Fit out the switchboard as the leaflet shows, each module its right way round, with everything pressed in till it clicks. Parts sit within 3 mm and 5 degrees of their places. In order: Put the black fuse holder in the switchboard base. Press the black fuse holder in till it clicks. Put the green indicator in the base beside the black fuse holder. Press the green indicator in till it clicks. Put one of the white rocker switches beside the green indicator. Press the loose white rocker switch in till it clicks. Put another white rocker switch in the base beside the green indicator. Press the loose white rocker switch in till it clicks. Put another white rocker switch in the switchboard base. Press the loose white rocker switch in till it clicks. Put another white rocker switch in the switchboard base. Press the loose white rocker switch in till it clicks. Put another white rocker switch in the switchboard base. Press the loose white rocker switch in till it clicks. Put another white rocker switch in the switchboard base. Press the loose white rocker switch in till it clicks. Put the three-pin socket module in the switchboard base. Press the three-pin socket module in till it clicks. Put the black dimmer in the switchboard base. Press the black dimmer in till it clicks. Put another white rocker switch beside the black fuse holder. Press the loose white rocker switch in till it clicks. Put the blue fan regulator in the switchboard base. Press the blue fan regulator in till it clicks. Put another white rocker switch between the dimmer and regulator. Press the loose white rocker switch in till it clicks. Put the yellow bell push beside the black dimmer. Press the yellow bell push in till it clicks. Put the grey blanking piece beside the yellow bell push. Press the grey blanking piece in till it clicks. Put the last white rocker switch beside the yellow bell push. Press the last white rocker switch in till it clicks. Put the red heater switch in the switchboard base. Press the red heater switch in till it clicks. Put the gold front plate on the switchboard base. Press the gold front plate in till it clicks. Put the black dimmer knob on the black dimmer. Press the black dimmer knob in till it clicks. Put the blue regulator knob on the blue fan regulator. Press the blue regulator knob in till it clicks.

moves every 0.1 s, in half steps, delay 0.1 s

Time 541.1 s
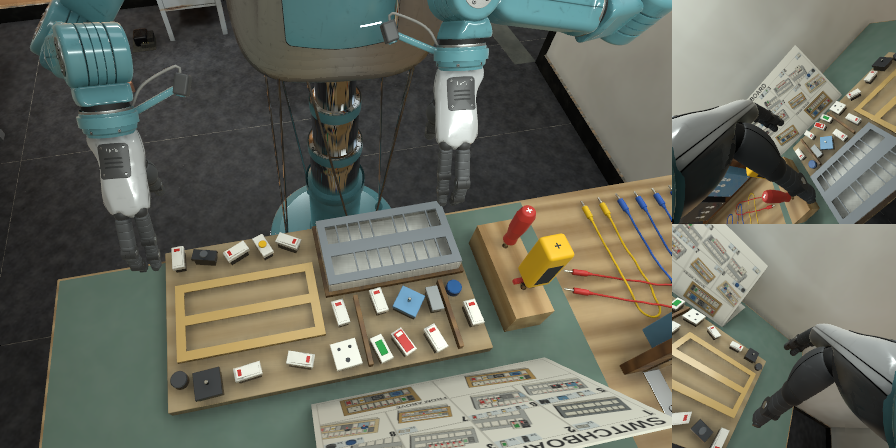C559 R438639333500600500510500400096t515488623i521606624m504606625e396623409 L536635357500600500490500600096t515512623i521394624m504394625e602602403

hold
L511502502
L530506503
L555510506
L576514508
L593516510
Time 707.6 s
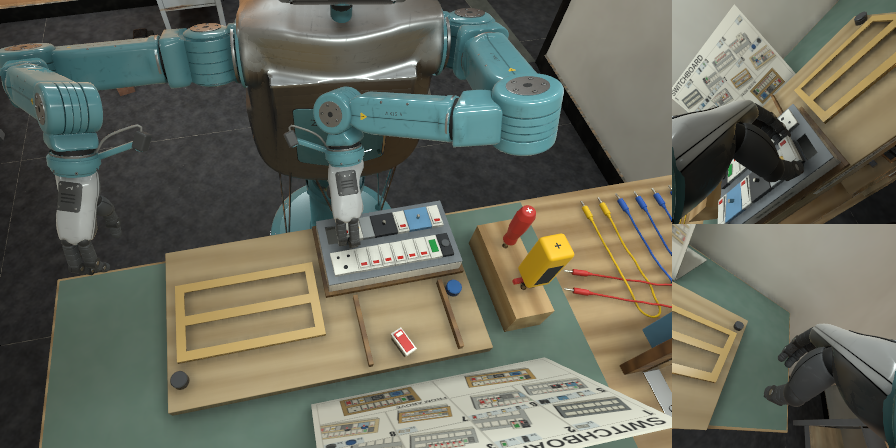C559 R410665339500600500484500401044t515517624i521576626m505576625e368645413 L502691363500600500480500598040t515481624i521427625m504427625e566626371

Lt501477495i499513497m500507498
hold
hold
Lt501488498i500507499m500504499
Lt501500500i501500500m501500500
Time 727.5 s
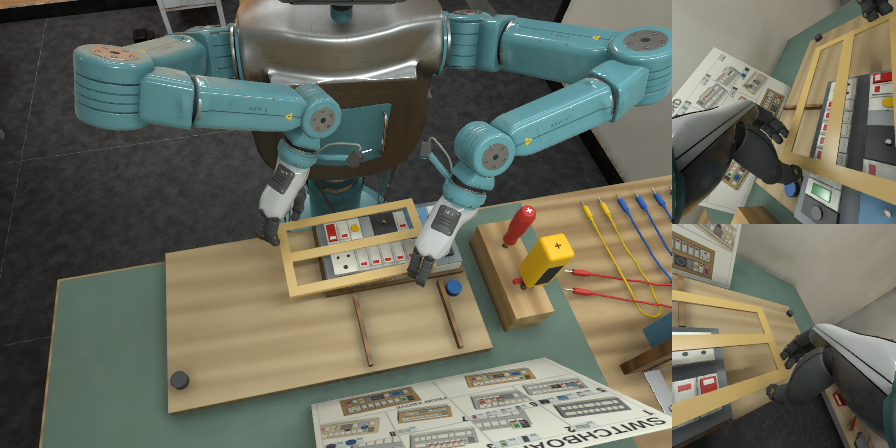C559 R479685361499600500438499422040t514521624i520580625m505573624e427611368 L540685344500600500548500588046t511485624i521424626m504424625e615625396

R573506537t502499501m500502501 L566504538
R559516528t502499500i500496500 L550516530
R538524517i501497500 L530524517
R518526507t502499500 L512526509t505496500
R507520502 L501520504
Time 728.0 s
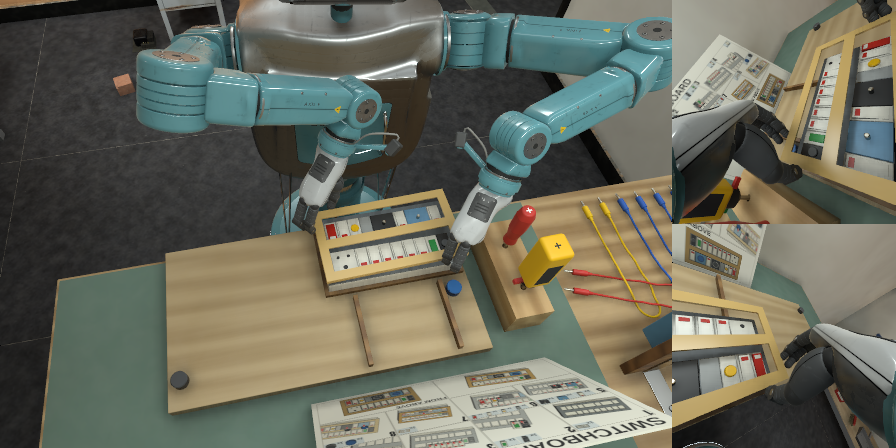C559 R493688368499600500438500422044t514519624i520580626m505575625e447611367 L554688351500600500548500588046t511485624i521424626m504424625e627632411

L498510501
R504502499t502501500i501495500
Rt502503499i501494499
Rm500499499
L496500501
R502502503500502500500 L494502499500504500500
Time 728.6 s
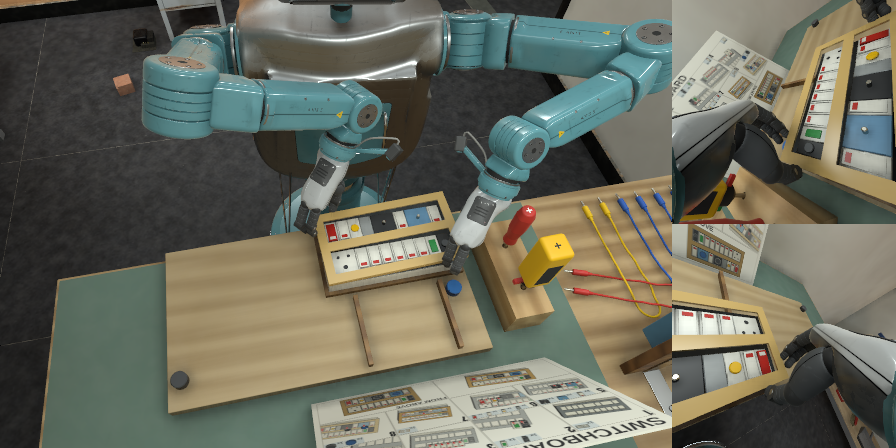C559 R494690368500600500438500422044t515519624i520580625m505575625e449612366 L554690351501600500548500588046t511485624i521424626m504424625e628633411

R504504505500504500500t502505500i500491499m500499500 L495506496500506500500
R505508504499504498500t502507500i500489499 L496508498
R504510502m500499500 L496510501
R503510500t502504499i501493499 L496508501
R503508500t502502500i501494500m500501501 L496508501
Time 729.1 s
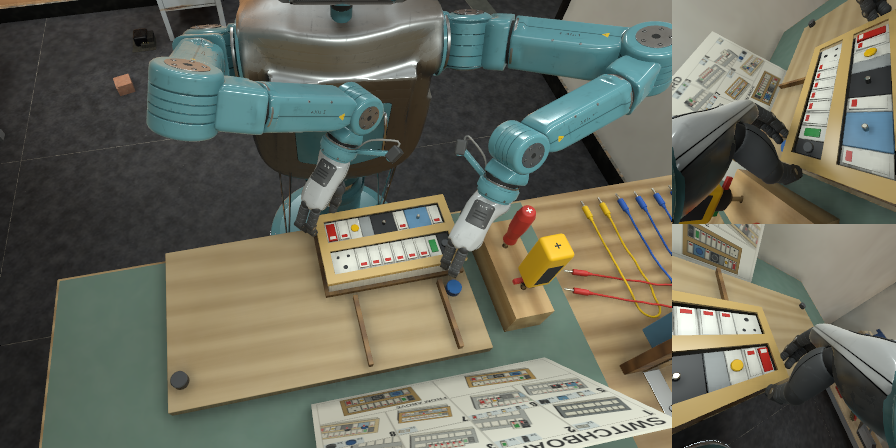C559 R494692369500600500436500424041t515520624i520579625m505574625e450613366 L554692351501600500550500586046t511485624i521424626m504424625e627634410

R504506499t502501500i501495500 L496508501
R504506499t502500500i501496500 L497508502
R504508499t502500500m500501500 L497506502
R504508499t502499500i501496500 L497506502
R503506500 L496506501
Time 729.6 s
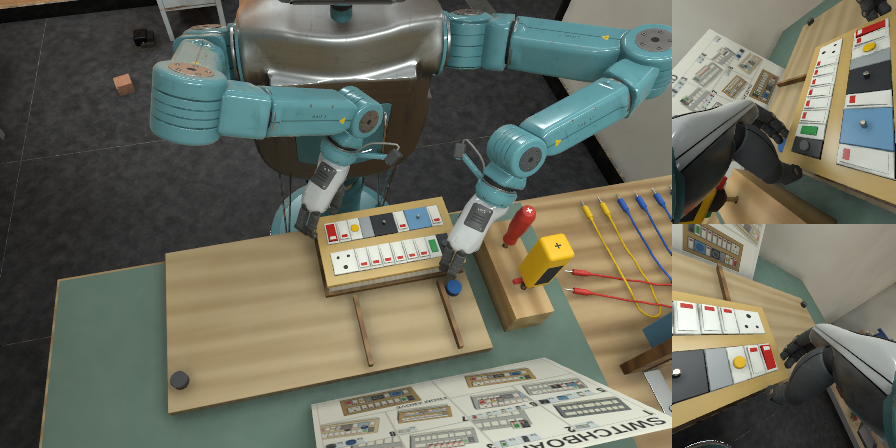C559 R494694369500600500436500424044t515519624i520580626m505575625e451615365 L554694351501600500550500586046t511485624i521424626m504424625e627635410

Rt501500500i501497500 L496504501
R502502499t502502500i501494500
R503502498t502504500i500492499m500499500 Lt505495500
Rt502505500i500491499
Ri500494499 L498502501
Rt502503500
Rt502501500i501496500m500501500
R494504502502498499500t501501500i501498500 L503504500t502498500
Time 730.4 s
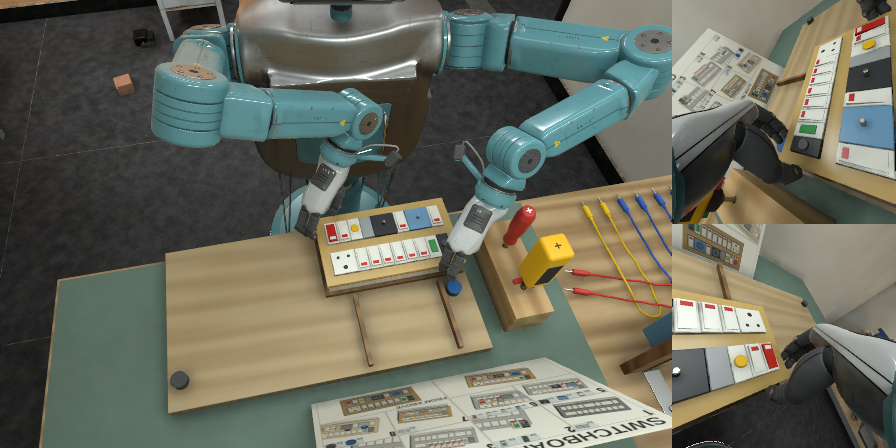C559 R494695369500600499436499424043t515519624i520579625m505574625e451615365 L554695351501600500551500586046t511485624i521424626m504424625e627635409

R478508507502494499500t500501500i500499500m500499500 L513508500501496502500t500501500i500501500
R472502509500494500500t500499500i500501500m500501500 L516504501i500499500m500499500
R482486506500496500500t499496500i500503500m500503500 L510488500i500497500m500497500
R503476498t500496500i500501500 L498476501t501500500
R522474486i501499500 L489474506t502500500e494480499
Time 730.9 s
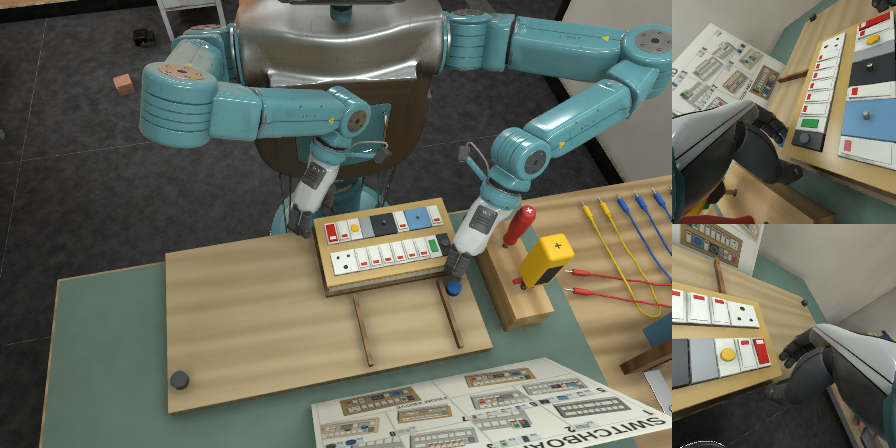C559 R490695370501600500438500421045t515518625i520580625m505576625e447614365 L556695351500600501549499587047t512485624i521423626m504423625e629636411

R532482479i501498500 L481480512t503500500
R535492476 L473490518
R527504482 L475502516
R513512490 L486512511
R503516498 L497518502
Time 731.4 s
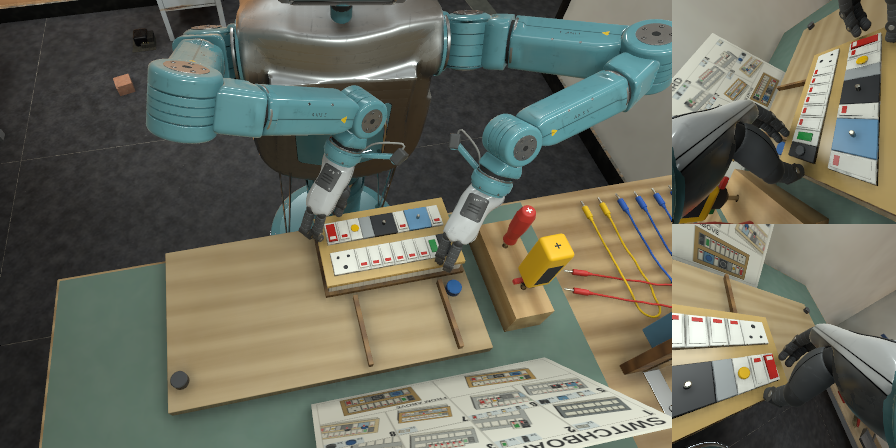C559 R496692366500600500438500421048t515516624i521579625m505578625e450614365 L551692354500600500549499587049t515485624i521421626m504421625e627633410

R500520500 L500522500
R500524500 L501526502i501500500
Rm499501500 Lt501499500
Ri500499500
Lt501499501
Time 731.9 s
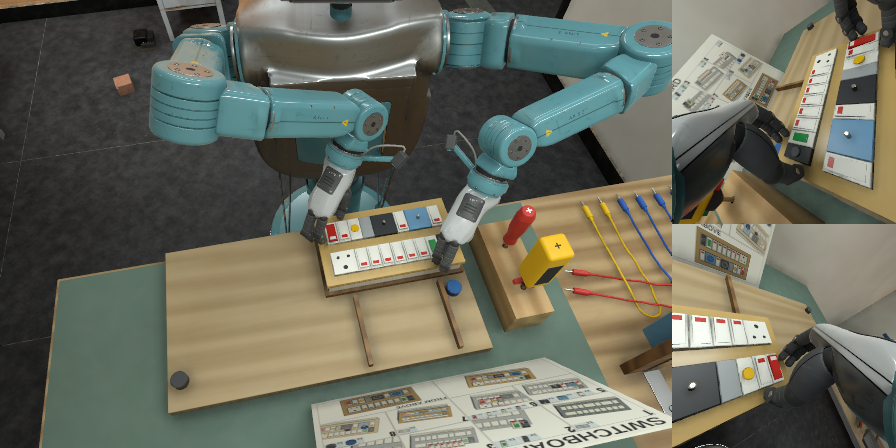C559 R497693366501600499438500421048t515515624i521579625m504578625e451615365 L551693354500600499549501587049t514486624i520422625m504422625e627633409

R500522500m500501501 L501524502502500499500
Lt501498501
Lt502498501
R500518500t501496500i500502500m500504501 L501520502t502500500i501497500m500498500
R500502500t502495500i500503500m500506501 L501502502501496502500
R498480497502498503500t501502501i500498501m500499501 L500476500501490502500t502502500i502495500m500496500
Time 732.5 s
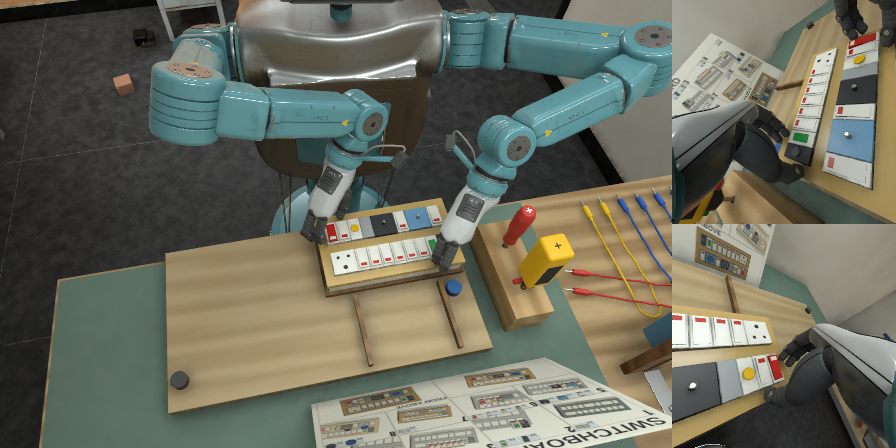C559 R497693366501600499438500421048t514515624i521579625m504578625e451615365 L551693354501600500548500587049t514485624i521422625m504421625e627633409

R480460477500492503500t500505500i500496500m500496500e460472510 L497436500500486500500t502509500i502489500m500492500
R459450456500484500500t499506500i500495500m500495500e423472511 L496400501499482498500t500514500i500487500m500487500
R438468434500476500500t500505500i500495500m500494500e392488506 L493384500499478498500t499517500i499485500m500484500
R427488420500470500500t500504500i500495500m500495500e378506507 L493380498500476500500t499513500i499489500m500488500
R419500413500468500500t500501500i500499500m500499500 L496376498500476500500i499494500m500493500
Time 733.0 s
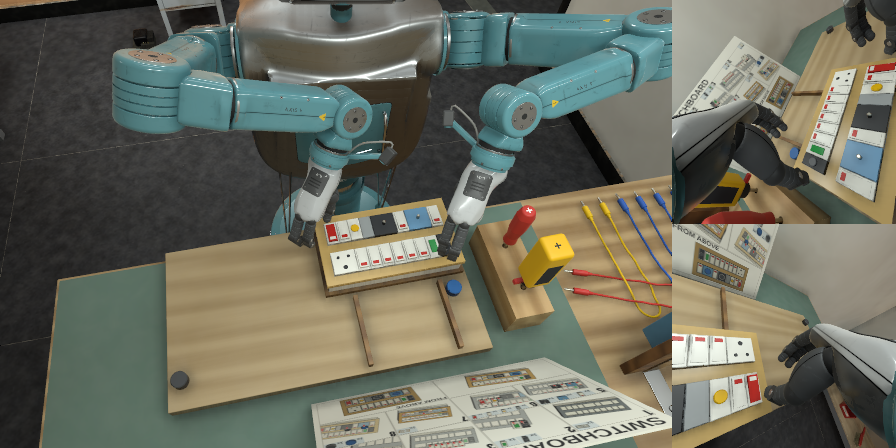C559 R489685357500600500447500415042t515518624i521575625m504576625e437611367 L550675354500600500536500593076t516498625i522407625m504408625e624625410

R419500413500468500500t500507499i500495499m500498499 L504378502500474500500t500503500e475440514
R419502413500468500500t500501500i500499500m500499500 L534396509500472500500
R421502412497468500500t500506499i500495499m500497499 L571422514500470500500e516498538
R421502412497468500500t500499500i500501500m500499500 L602454519500472500500e535530546
R421502412498468501500 L614482522502474499500e546556548
